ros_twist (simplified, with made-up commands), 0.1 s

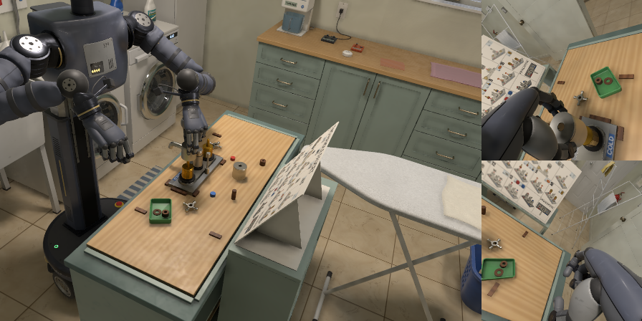R 508 -293 1124, 0 0 -100, 100 9 0, 21, tips 16 22 107, 17 71 108, 6 44 74, -10 40 66, -22 38 59. L 522 8 1028, 0 0 -100, -81 58 0, 45, tips 15 -16 124, 23 -76 125, 7 -77 125, -10 -42 56, -22 -42 51. Base. Camera 1193 -858 1774, -39 72 -58, 83 55 12

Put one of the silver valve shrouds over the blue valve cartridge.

right_twist: {linear: {x: 0.000, y: 0.000, z: 0.000}, angular: {x: 0.00, y: 0.00, z: 0.00}}
right_gripper: {position: 0.021}
right_thumb: {thumb_x: 0.000, thumb_y: 0.000, thumb_z: 0.000}
right_index: {index_x: 0.000, index_y: 0.000, index_z: 0.000}
right_middle: {middle_x: 0.000, middle_y: 0.000, middle_z: 0.000}
right_ring: {ring_x: 0.000, ring_y: 0.000, ring_z: 0.000}
right_little: {little_x: 0.000, little_y: 0.000, little_z: 0.000}
left_twist: {linear: {x: -0.006, y: -0.004, z: -0.019}, angular: {x: 0.00, y: 0.00, z: 0.00}}
left_gripper: {position: 0.031}
left_thumb: {thumb_x: 0.000, thumb_y: 0.000, thumb_z: 0.000}
left_index: {index_x: 0.000, index_y: 0.000, index_z: 0.000}
left_middle: {middle_x: 0.000, middle_y: 0.000, middle_z: 0.000}
left_ring: {ring_x: 0.000, ring_y: 0.000, ring_z: 0.000}
left_little: {little_x: 0.000, little_y: 0.000, little_z: 0.000}
cmd_vel: {linear: {x: 0.000, y: 0.000}, angular: {z: 0.00}}
